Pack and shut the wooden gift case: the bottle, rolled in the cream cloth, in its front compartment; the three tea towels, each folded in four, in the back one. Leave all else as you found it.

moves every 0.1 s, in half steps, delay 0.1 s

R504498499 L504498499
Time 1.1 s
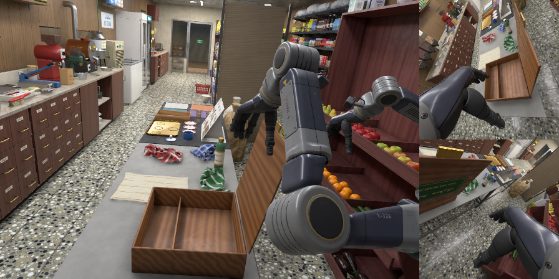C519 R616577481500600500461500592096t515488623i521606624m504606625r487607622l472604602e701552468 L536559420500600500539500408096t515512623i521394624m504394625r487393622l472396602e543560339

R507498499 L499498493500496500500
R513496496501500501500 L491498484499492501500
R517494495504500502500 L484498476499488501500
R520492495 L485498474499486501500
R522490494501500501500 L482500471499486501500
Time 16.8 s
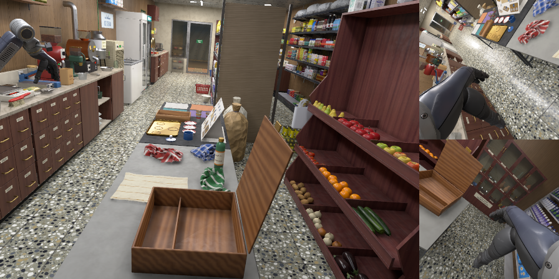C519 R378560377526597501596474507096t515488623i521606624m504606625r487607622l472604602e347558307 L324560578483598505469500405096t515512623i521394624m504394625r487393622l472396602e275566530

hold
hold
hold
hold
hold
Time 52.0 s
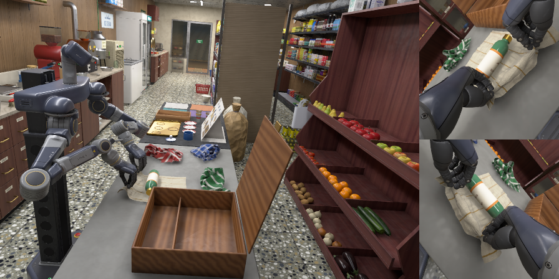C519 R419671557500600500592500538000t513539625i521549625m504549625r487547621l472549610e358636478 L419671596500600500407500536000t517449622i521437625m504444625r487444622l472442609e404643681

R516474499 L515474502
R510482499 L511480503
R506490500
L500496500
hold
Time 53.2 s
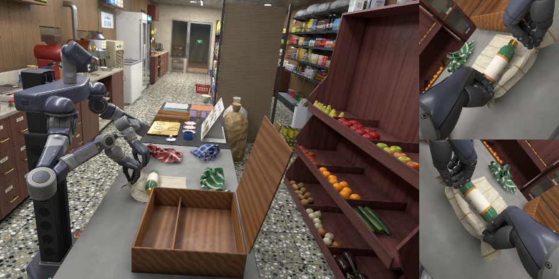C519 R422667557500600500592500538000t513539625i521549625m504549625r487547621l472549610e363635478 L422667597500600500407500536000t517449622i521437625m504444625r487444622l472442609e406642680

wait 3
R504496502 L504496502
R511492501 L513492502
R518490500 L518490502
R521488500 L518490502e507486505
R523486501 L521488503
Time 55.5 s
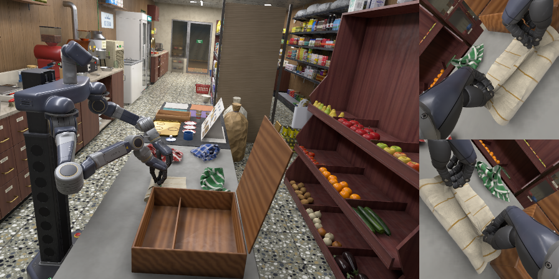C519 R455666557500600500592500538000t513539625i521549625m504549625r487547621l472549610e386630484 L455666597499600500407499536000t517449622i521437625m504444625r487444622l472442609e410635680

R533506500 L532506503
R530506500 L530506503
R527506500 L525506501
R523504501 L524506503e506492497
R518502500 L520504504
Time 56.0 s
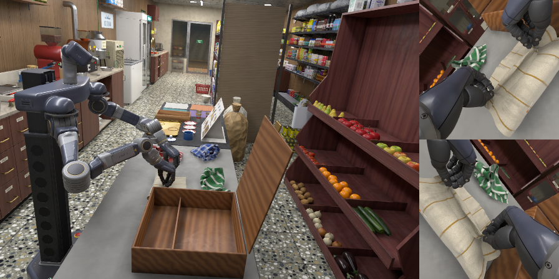C519 R464668557500600500592500538000t513539625i521549625m504549625r487547621l472549610e391629487 L463668597499600500407499536000t517449622i521437625m504444625r487444622l472442609e411634679

R514502501 L515502502
R508502500
R501500499 L501500501
hold
hold
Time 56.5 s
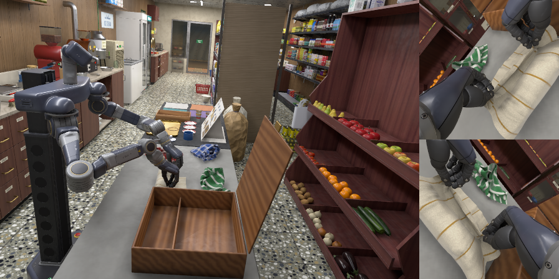C519 R467668557500600500592500538000t513539625i521549625m504549625r487547621l472549610e392629488 L467669597500600500407500536000t517449622i522437625m504444625r487444622l472442609e412634679

hold
hold
hold
hold
hold
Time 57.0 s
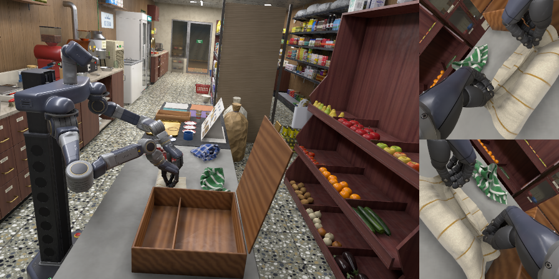C519 R467668557500600500592500538000t513539625i521549625m504549625r487547621l472549610e392629488 L466669597500600500407500536000t517449622i522437625m504444625r487444622l472442609e412634679

hold
hold
hold
hold
R500502500 L500502503
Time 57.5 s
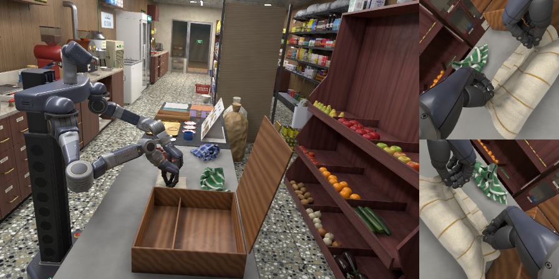C519 R467668557500600500592500538000t513539625i521549625m504549625r487547621l472549610e392629488 L466669597500600500407500536000t517449622i522437625m504444625r487444622l472442609e412634679

R503506500 L503506503
R504510502 L504510502
R506510500 L504510502
R506510500 L505510503
R506512500 L507512502
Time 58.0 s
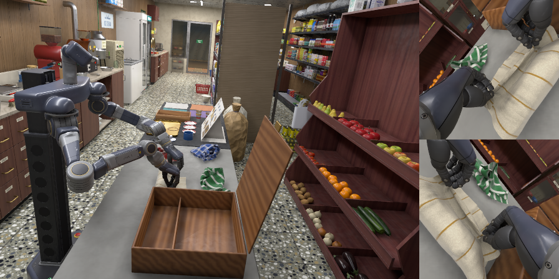C519 R469671557500600500592500538000t513539625i521549625m504549625r487547621l472549610e392631489 L468671597500600500407500536000t517449622i522437625m504444625r487444622l472442609e411635678

R506510500 L506510500
R503508500 L504508502
hold
hold
hold
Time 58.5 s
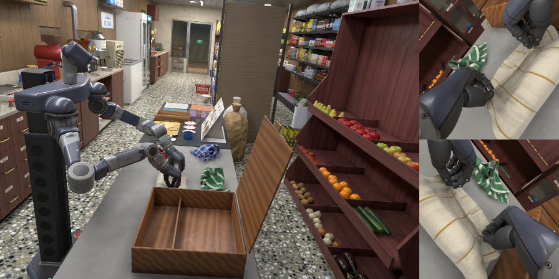C519 R470673557500600500592500538000t513539625i521549625m504549625r487547621l472549610e393632489 L469673597500600500407500536000t517449622i522437625m504444625r487444622l472442609e411635678

hold
R500498500t506536481i498482491m501491495r500503501l499502500 Lt503476484i499515494m500507496r500498500l500498500
R501498501t503515493i499499499m500505499r499512502l498511501 L500498503t500497496i499505498m500498499r500492500l500492500
R503496500t502490499i500516501m499515500r499524502l498520501 L503496503t498521502i499495500m500488500r500492499l499487500
R503496500t501482500i500520501m499518500r500516500l500518500e506492500 L504496502t498528503i499492501m500485501r500488500l500489500
R501494501t502478501i500520500m499515500r501508498e506492500 L501494499t498529503i500491501m500486501r500491500l501492500
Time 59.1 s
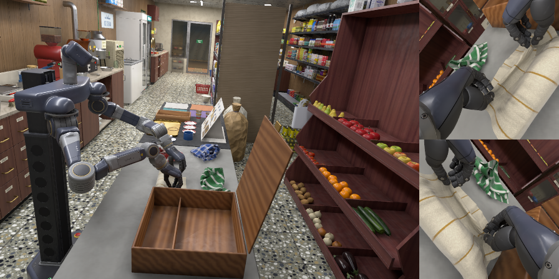C519 R471673557500600500592500538015t515533624i521562626m504562625r487567623l470567611e393631489 L470673598500600500407500536017t516465623i521433625m504434624r487434621l471430609e411635678

R500494503t500489501i500510499m500509500r501505499l502507499e506494500 L500494500t499514501i500496501m500494501
R500494503t500497500i500503499 L500494503t500504500m500499500
R500492503r500503500 L500492503m500501500r500499500
R499492501t500501500 L499492501t500499500
R499494501 L499494501
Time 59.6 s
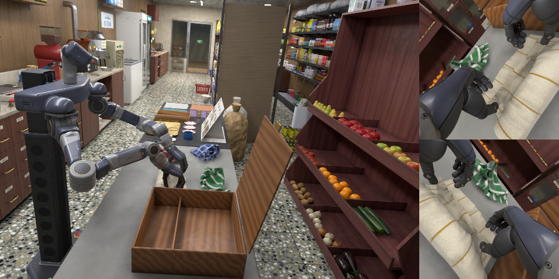C519 R471671557500600500592500538035t515522624i521572625m504571625r488571622l472574610e394630489 L471671598500600500407500536035t515478624i521429626m504428625r487428622l473426610e412634678

R500494500 L499494501
L500494503
R499496501
hold
hold
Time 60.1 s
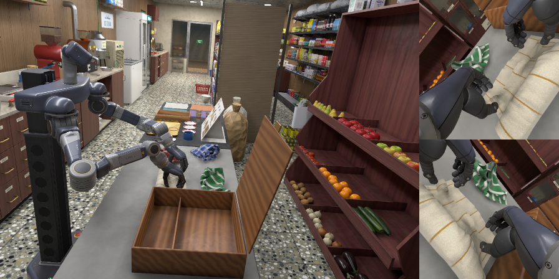C519 R471670557500600500592500538034t515522624i521572625m504571625r488572622l472574610e394629489 L471670598500600500407500536034t515478624i521429626m504429625r487428622l473426610e412634678

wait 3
L497498500
hold
L497498500
hold
hold
R496486501 L496488501
R494474500 L494474503
R493462501 L493464504e507480505
R490456501 L491460505e508478506
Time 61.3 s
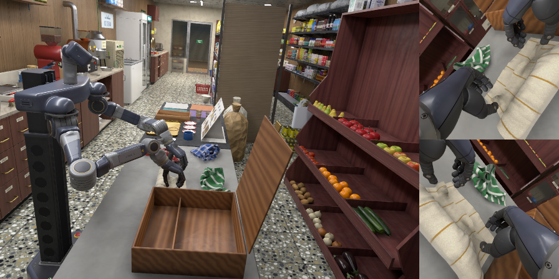C519 R471666557500600500592500538034t515522624i521572625m504571625r488572622l472574610e395627489 L470666598500600500407500536034t515478624i521429626m504429625r487428622l473426610e413632678

R485454498 L487456506e507480507
R476456492501500499500 L480456510499500499500
R465458485502500496500 L469460514499500496500
R457462482503498495500 L459468518497500494500
R456464480503500495500e463492474 L455470519497500494500
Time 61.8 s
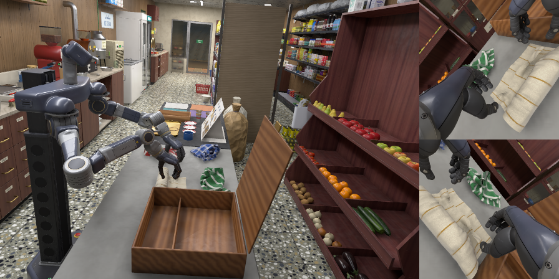C519 R464654554503600501592497539034t515522624i521572625m504571625r488572622l472574610e390624484 L464655601503600499407503536034t515478624i521429626m504429625r487428622l473426610e412629682

R456466480502500496500 L456472520497500494500
R458470483502500496500 L461474519499500496500
R463474485502500496500 L465478515499500496500
R470478487502500496500 L471482513499500496500e492494515
R475482490 L475486511
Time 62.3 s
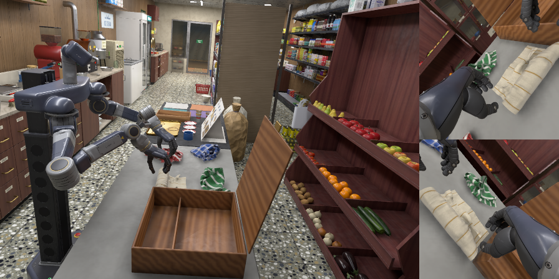C519 R454647549508600503592492538034t515522624i521572625m504571625r488572622l472574610e380623479 L454649605508600497407508536034t515478624i521429626m504429625r487428622l473426610e408629688

R486490496 L484490506
R496496498500500500500
hold
hold
Li500499500
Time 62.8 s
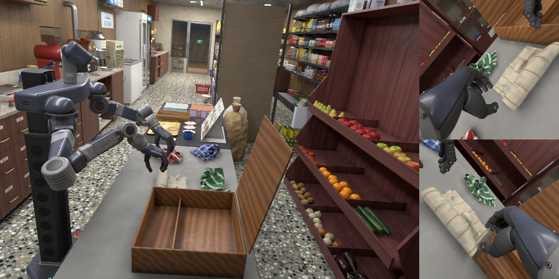C519 R452645549508600503592491538034t515522624i521572625m504571625r488572622l472574610e379623478 L452648606508600497407508536034t515478624i521429626m504429625r487428622l473426610e408629689

R497498503 Lt515495501i501490501m500495502r500499500
Lt540474493i502465497m500481504r499488502l499496499
Lt550454477i504442482m500447497r498467500l495485498
Lt534441461i505446474m500433482r496442485l491468490
Lt500441456i503470480m500446475r496445476l490462481
Lt491464471i501489490m500477485r498470483l493471480
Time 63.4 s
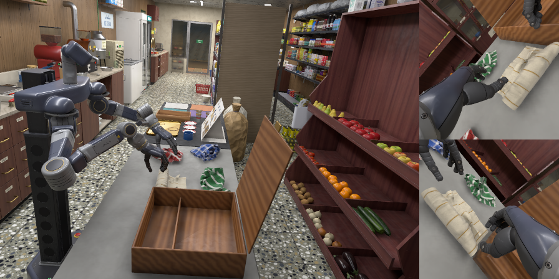C519 R452645549508600503592492538034t515522624i521572625m504571625r488572622l472574610e379623478 L452648606508600497407508536046t569434603i525371611m504375623r485391621l467408607e408629689

Lt486483487i501493493m500491491r500490492l497486488
Lt492496499m501495494r500494494l499493494
L497500500499500499500l500497497
L496504496499498496500m500498498
L492510491499496493500
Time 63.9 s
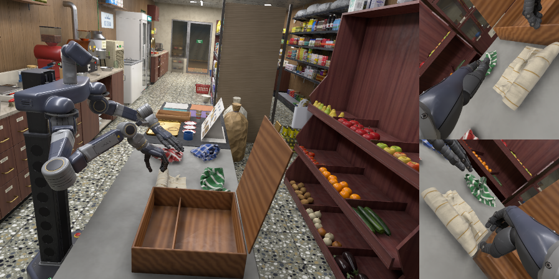C519 R452645549508600503592492538034t515522624i521572625m504571625r488572622l472574610e379623478 L452648606509600497407509536030t556397575i527356597m505347602r483356598l461378587e408629689

L488514484498494491500t500499499l500501501
L486516481498492489500l499498497
L484518479498492489500l499497496
L484522476496492487500
L483524475498490486500
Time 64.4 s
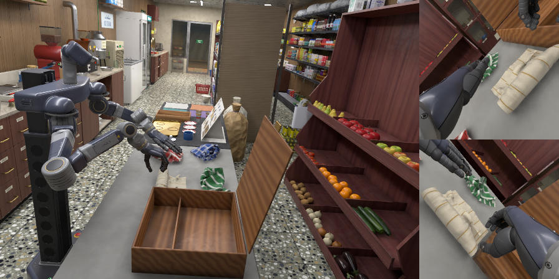C519 R452645549508600503592492538034t515522624i521572625m504571625r488572622l472574610e379623478 L450652601518598496406519529029t556396574i527356597m504347602r482356598l461380589e408634685

L482524473497490484500
L482526471497490484500e504520472
L482528471497488484500e505518466
L481528469495488483500e504522462
L479528468495488483500
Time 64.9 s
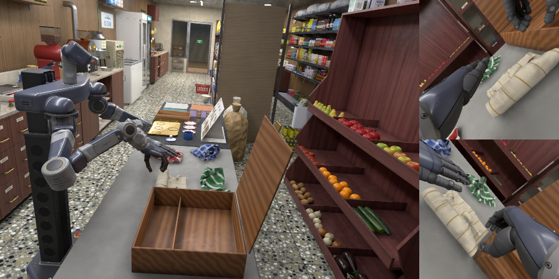C519 R452645549508600503592492538034t515522624i521572625m504571625r488572622l472574610e379623478 L446660593533594495408533519029t556396574i527356597m504347602r482356598l461380588e409640676

L479528468497488481500
L481530469497488481500
L482532471497488484500
L483536469497490484500
L488540468498490486500
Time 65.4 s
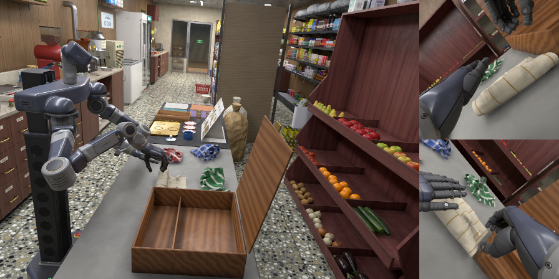C519 R452645549508600503592492538034t515522624i521572625m504571625r488572622l472574610e379623478 L442668584548587496413549507029t556396574i527356597m504347602r482356598l461380588e408648663

L490542471499490487500e495516456
L491542475499492490500e494512460
L494542478500494492500e491514465
L497538484500494494500e490514474
L496534490499496496500e491512481
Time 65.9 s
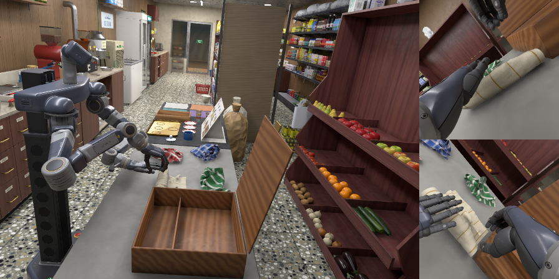C519 R452645549508600503592492538034t515522624i521572625m504571625r488572622l472574610e379623478 L440679577557582500418557500029t556396574i527356597m504347602r483356598l461380588e406652653

L496530496
L496524498
L499514501500500500500
L499504501
hold
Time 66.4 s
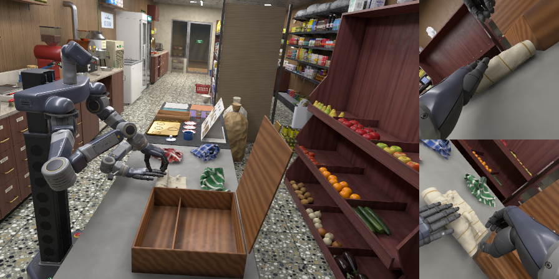C519 R452645549508600503592491538034t515522624i521572625m504571625r488572622l472574610e379623478 L440686576559581501419559499029t556396574i527356597m504347602r482356598l461380588e404654652

hold
L501500501
L501504501501500501500
L503506503500500503500
L501506501498500504500
L501506501
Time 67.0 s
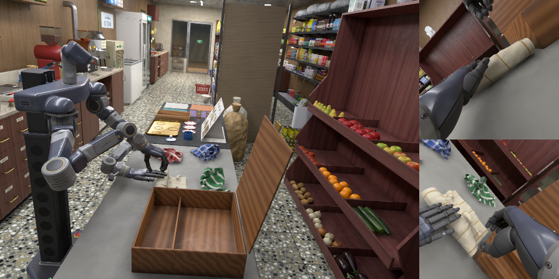C519 R452645549508600503592491538034t515522624i521572625m504571625r488572622l472574610e379623478 L441687575557582501418557499029t556396574i527356597m504347602r482356598l461380588e404654652

L501504501500500503500
L501502501
Ll499498497
L499500501l500501500
Ll500500499
Ll499497495
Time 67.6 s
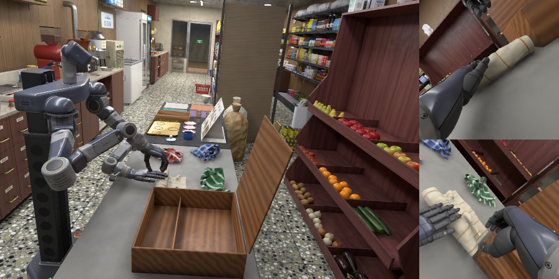C519 R452645549508600503592491538034t515522624i521572625m504571625r488572622l472574610e379623478 L441688576556583501417556499029t556396574i527356597m504347602r482356598l461379588e404654652

Ll500500498
Ll499497494
L503500503l500499496
L510500502l500498495
L517498501l500499497
L520496501l500499500
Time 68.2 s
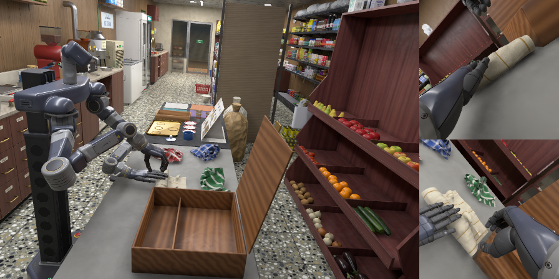C519 R452645549508600503592491538034t515522624i521572625m504571625r488572622l472574610e379623478 L442688575556583501417556499029t556396574i527356597m504347602r483356598l460377583e404654652

L521498503
L521498503l500501503
L521498503e510488502
L524498503l500501501
L524498503
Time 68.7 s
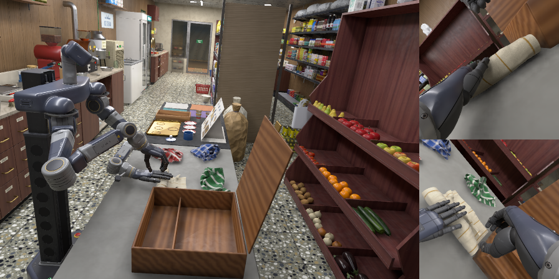C519 R452645549508600503592491538034t515522624i521572625m504571625r488572622l472574610e379623478 L448688575556583500417556499029t556396574i527356597m504347602r483356598l460376585e405652653

L524498503
L524498503t500501501l500501500
L525500501
L523500501l499498496
L523500501l499496494
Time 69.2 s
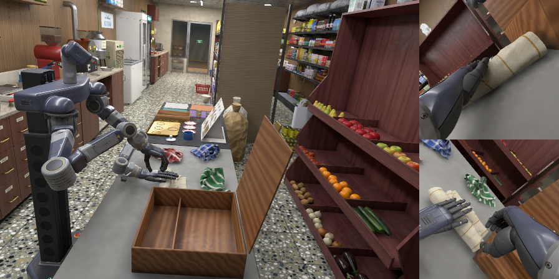C519 R452645549508600503592491538034t515522624i521572625m504571625r488572622l472574610e379623478 L456687576556583500417556499029t554396574i527356597m504347602r482356598l461380589e407650653

L523500501l499496494
L520500501t502501502l500501500
L518500502l500501501
L518500502t501501502l500501501e509490498
L514502501t501501501l500496495
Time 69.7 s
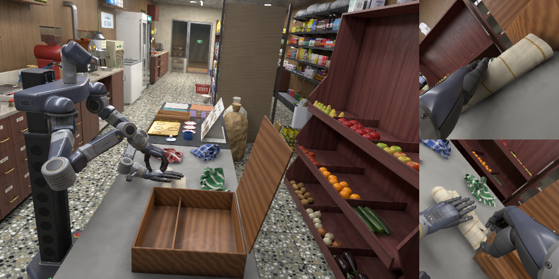C519 R452645549508600503592491538034t515522624i521572625m504571625r488572622l472574610e379623478 L462687576556583500417556498029t555396574i527356597m504347602r482356598l461381590e409648654

hold
Lt502501501
hold
Lt502502502l499498497
Lt502502502
